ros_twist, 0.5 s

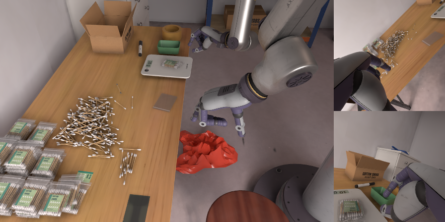R 552 -489 100, 62 -21 -76, 43 -71 55, 0, tips 17 35 136, 24 67 138, 6 37 98, -11 30 88. L 505 101 206, -1 1 -100, -96 29 1, 71, tips 17 12 136, 28 -114 137, 5 -36 99, -11 -31 88. Camera 593 577 695, 6 -73 -68, -100 -6 -1

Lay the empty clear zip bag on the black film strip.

right_twist: {linear: {x: 0.005, y: -0.136, z: 0.021}, angular: {x: 0.50, y: -0.35, z: -0.34}}
right_gripper: {position: 0.001}
right_thumb: {thumb_x: 0.000, thumb_y: 0.000, thumb_z: 0.000}
right_index: {index_x: 0.000, index_y: 0.000, index_z: 0.000}
right_middle: {middle_x: 0.000, middle_y: 0.000, middle_z: 0.000}
right_ring: {ring_x: 0.000, ring_y: 0.000, ring_z: 0.000}
left_twist: {linear: {x: 0.064, y: -0.189, z: -0.099}, angular: {x: -0.01, y: -0.10, z: -0.10}}
left_gripper: {position: 0.071}
left_thumb: {thumb_x: 0.000, thumb_y: 0.000, thumb_z: 0.000}
left_index: {index_x: 0.000, index_y: 0.000, index_z: 0.000}
left_middle: {middle_x: 0.000, middle_y: 0.000, middle_z: 0.000}
left_ring: {ring_x: 0.000, ring_y: 0.000, ring_z: 0.000}
